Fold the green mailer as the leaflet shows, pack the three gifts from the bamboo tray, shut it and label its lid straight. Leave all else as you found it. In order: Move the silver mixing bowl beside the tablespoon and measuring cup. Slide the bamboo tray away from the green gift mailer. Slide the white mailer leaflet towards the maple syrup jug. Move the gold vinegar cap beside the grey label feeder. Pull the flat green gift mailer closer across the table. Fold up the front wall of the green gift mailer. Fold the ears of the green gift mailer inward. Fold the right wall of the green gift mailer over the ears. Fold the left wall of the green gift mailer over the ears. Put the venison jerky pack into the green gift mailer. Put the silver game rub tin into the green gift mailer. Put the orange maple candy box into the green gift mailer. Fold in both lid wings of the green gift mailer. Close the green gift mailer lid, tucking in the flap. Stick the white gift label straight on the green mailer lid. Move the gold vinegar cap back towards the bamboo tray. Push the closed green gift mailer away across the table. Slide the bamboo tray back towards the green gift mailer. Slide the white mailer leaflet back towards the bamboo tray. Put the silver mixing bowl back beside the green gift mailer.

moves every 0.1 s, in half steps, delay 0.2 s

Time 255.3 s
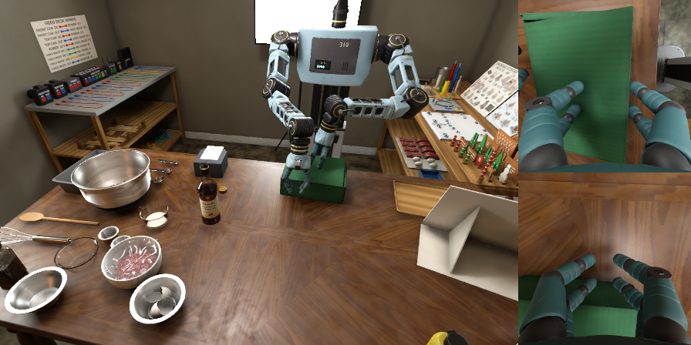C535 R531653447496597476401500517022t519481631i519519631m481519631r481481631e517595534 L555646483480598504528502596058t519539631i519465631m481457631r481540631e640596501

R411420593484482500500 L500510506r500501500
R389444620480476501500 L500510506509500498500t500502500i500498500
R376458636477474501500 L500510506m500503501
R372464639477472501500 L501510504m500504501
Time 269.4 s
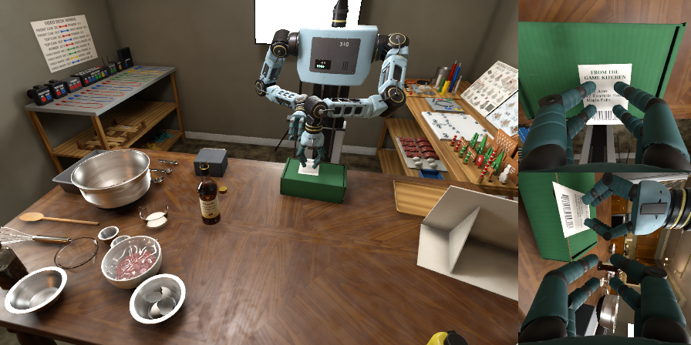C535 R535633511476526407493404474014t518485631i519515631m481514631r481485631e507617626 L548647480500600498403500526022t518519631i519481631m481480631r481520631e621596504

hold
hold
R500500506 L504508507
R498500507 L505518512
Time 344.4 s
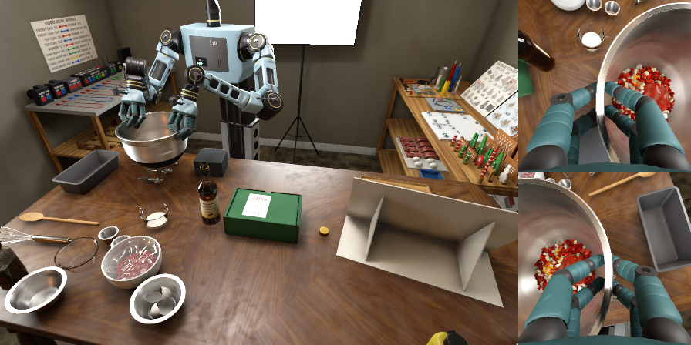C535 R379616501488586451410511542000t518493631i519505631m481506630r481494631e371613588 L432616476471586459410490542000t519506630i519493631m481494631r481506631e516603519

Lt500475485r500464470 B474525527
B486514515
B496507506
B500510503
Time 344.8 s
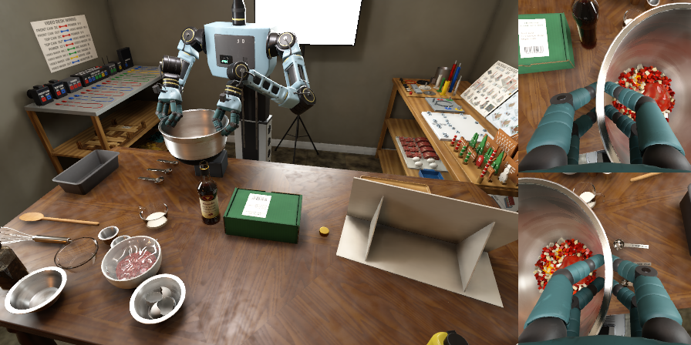C535 R413615501492586450406510532000t518493631i519505631m481506630r481494631e393613587 L468615482474586456406489533000t518506630i519493631m481494631r481506631e543603532

B499521505
B497533508
B496543512
B495551514
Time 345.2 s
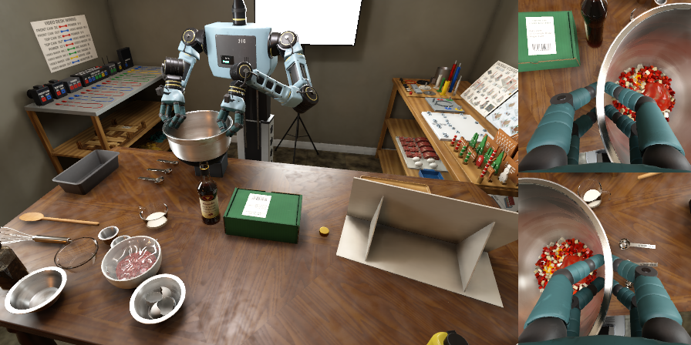C535 R416616499494586450406511531000t518493631i519505631m481506630r481494631e399613585 L471616481476587456406490531000t518506630i519493631m481494631r481506631e550603533

B495557515
B494560515
B494561516
Rt500525485i500465471 B494560516
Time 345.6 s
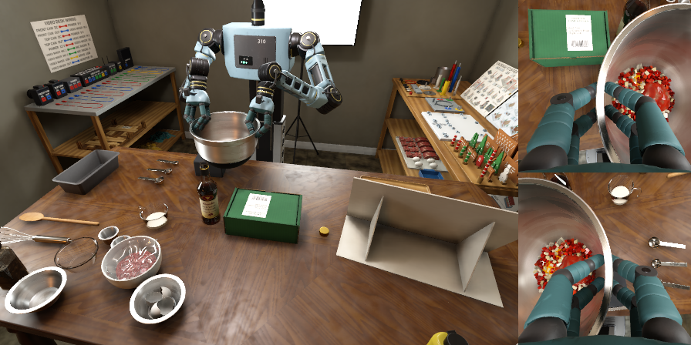C535 R444615493495586449404510527000t518493631i519505631m481506630r481494631e420613577 L500615477477586455405489528000t518506630i519493631m481494631r481506631e573603531

B495557515
B495552514
Lt501475485m499536471r499464469 B496544512
B497535509
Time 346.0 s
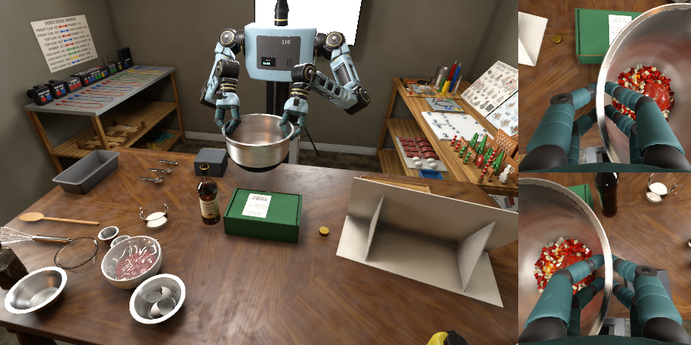C535 R473615485497586449403510523000t518493631i519505631m481506630r481494631e446613569 L530615472479586454403489523000t518506630i519493631m481494631r481506631e601603530

B498525506
B499514504
hold
hold
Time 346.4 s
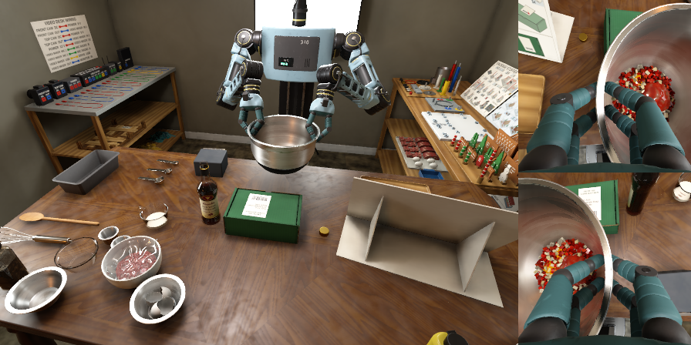C535 R494615481499586449403510520000t518493631i519505631m481506630r481494631e464613564 L551616470480586453403489520000t519506630i519493631m481494631r481506630e620603529

hold
hold
hold
R505524503 L507526505
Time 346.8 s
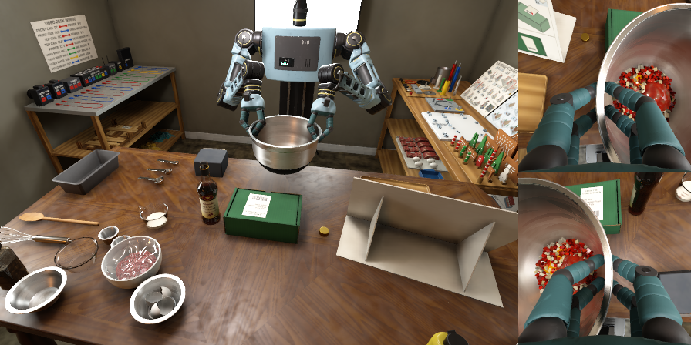C535 R493615481499586449403511520000t518493631i519505631m481506630r481494631e464613564 L550615470481586453403489520000t519506630i519493631m481494631r481506630e620603529

R505552503r500539467 L504552505
R504576505 L502576506
R502584506 L504582507
R505586506 L506586508
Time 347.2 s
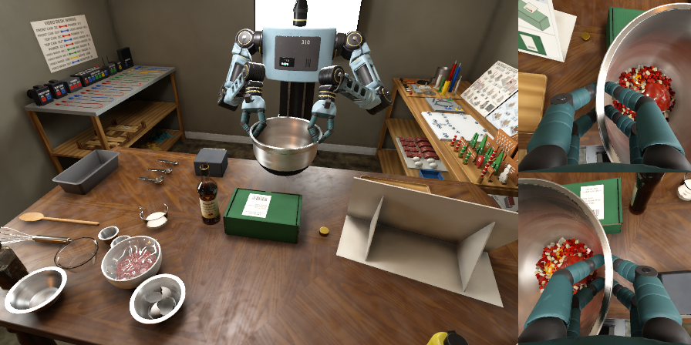C535 R494618481499586449403510520000t518493631i519505631m481506630r481494631e464614565 L551619470481586453403489520000t519506630i519493631m481494631r481506630e621604531

R506582508 L506582508
R506572508e498514528 L506572508e512514524
R505558506 L505558506
R501544504 L502544506
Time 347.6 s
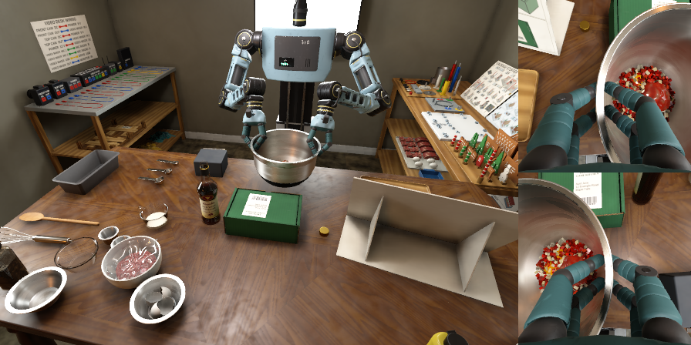C535 R494632481499586449403510520000t518493631i519505631m481506630r481494631e465618572 L552632470481586453403489520000t519506630i519493631m481494631r481506630e623609536

R501534504 L501534504
R500524506 L501524504t501476486i499537471m499536471r499463468
R501518504 L501518504
R501510504
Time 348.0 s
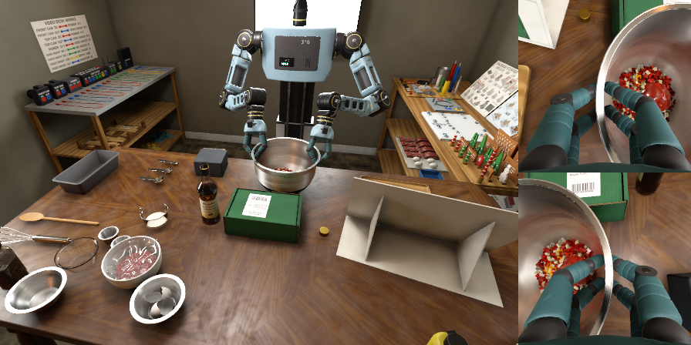C535 R495640481499586449403510520000t518493631i519505631m481506630r481494631e464619575 L552641470481586453403489520000t519506630i519493631m481494631r481506630e624610539

hold
hold
L500500503
hold
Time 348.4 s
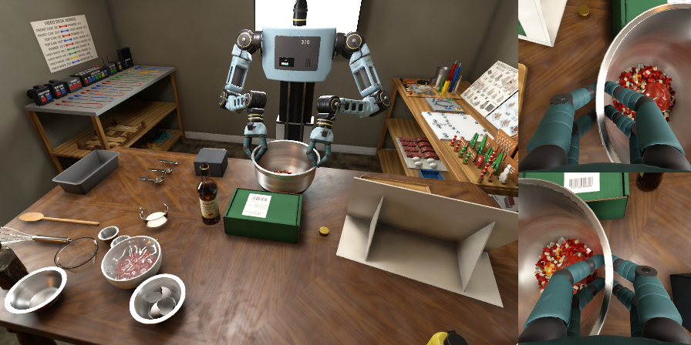C535 R495643482499586449403510520000t518493631i519505631m481506630r481494631e464620576 L552643470481586453403489520000t519506631i519493631m481494631r481506630e625611539

hold
R500496503 L500496503500500500500
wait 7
R500498503t500517491i500474482m500474483r500529479 L500498503t500483491i500528482m500527482r500472480
Rt500505498i500492496m500492496r500509495 Lt500495498i500509496m500508496r500492496
Rt500498500i500502500m500502500r500498500 Lt500502500i500498500m500498500r500502500
Rt500496500i500504500m500504500r500496500 Lt500504500i500496500m500496500r500504500
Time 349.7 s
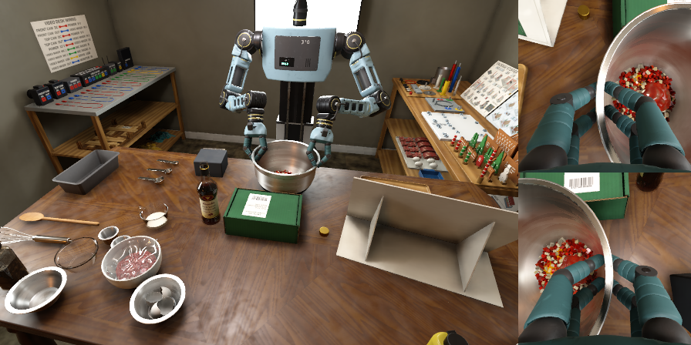C535 R495643482499586449403510520000t518493631i519505631m481507630r481494631e464620576 L552643470481586453403489520000t519506631i519493631m481494631r481506630e625611539

Rt500494500i500506500m500505500r500494500 Lt500506500i500495500m500494500r500505500
Rt500481500i500520500m500519500r500481500 Lt500519500i500482500m500481500r500519500
Rt500480500i500522500m500521500r500478500 Lt500522500i500479500m500479500r500521500
Rm500517500r500483500 Lt500517500i500483500
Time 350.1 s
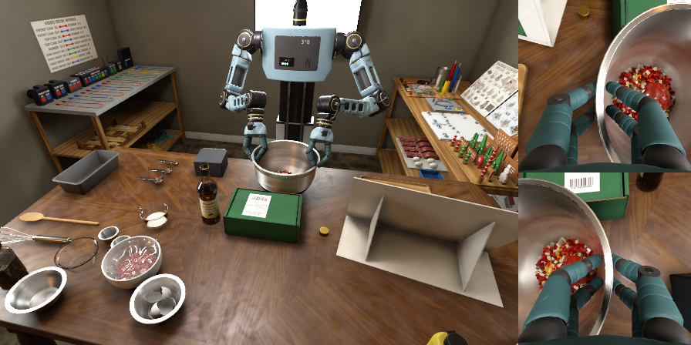C535 R495643482499586449403510520005t518489631i519510631m481510631r481490631e464620576 L552643470481586453403489520004t519510631i519489631m481490631r481510631e625611539

hold
Ri500503500 Lt500502500
Ri500501500
hold
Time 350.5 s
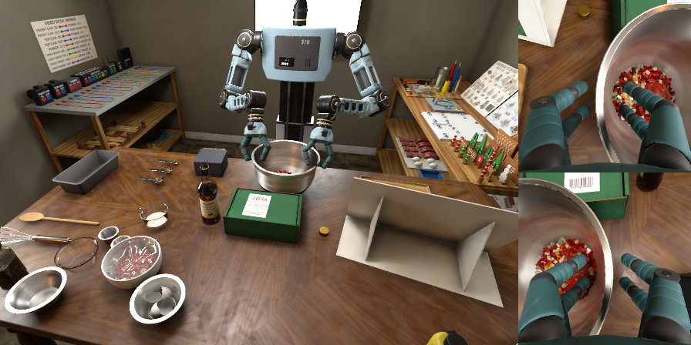C535 R495643482499586449403510520044t518470631i519530631m481530631r481470632e464620576 L552643470481586453403489520045t519531631i519470631m481470631r481530631e625611539

hold
R496480501 L500478500
R491456502500498500500 L499456498502500499500
R487428500 L500426497
R484408503 L507406496500500500500
R470392505494496502500 L522390492492502499500
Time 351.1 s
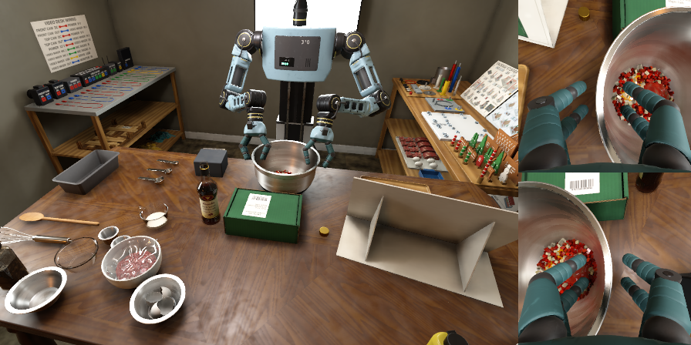C535 R495641482499586449403511520046t518469631i519531631m481531631r481469632e464619575 L552641470481586453403489520046t519531631i519469631m481469631r481531631e624610539

R453384506487492506500e463474481 L544384487484506500500e533464480
R427384509476486512500 L570384480473512499500e566458497
R405388512467482517500 L592388472462518498500
R391394513460480521500 L605394469456522498500
